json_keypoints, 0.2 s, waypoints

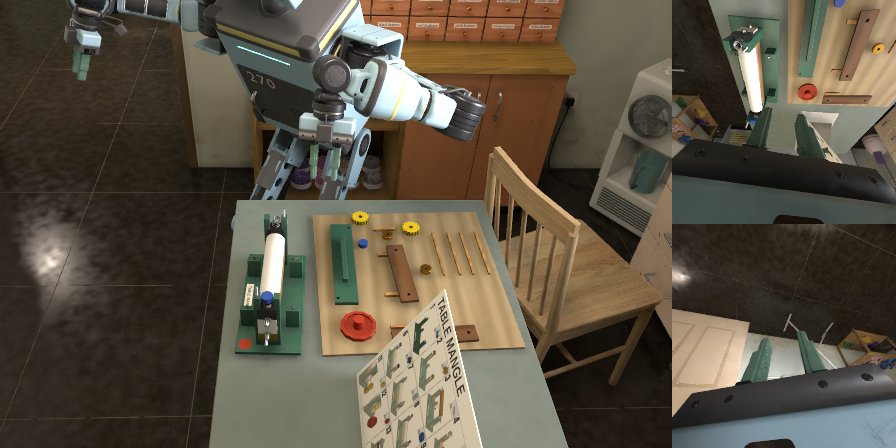R 446 -382 304, 30 -15 -94, 42 91 -1, 37. L 446 386 310, 31 15 -94, -42 91 1, 33. Base. Camera 1376 997 1128, -64 -40 -65, -55 83 4
{"right": {"points": [410.1, -364.3, 416.5, 434.3, -408.1, 303.9, 458.4, -356.7, 303.3]}, "left": {"points": [408.8, 367.9, 422.8, 435.4, 409.7, 310.4, 457.3, 361.7, 310.1]}, "base": [0.0, 0.0, 0.000]}

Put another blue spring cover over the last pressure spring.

{"right": {"points": [409.8, -364.4, 416.6, 434.1, -408.2, 303.9, 458.1, -356.8, 303.4]}, "left": {"points": [408.6, 367.8, 422.9, 435.2, 409.5, 310.5, 457.1, 361.5, 310.2]}, "base": [-0.8, 3.4, 0.098]}
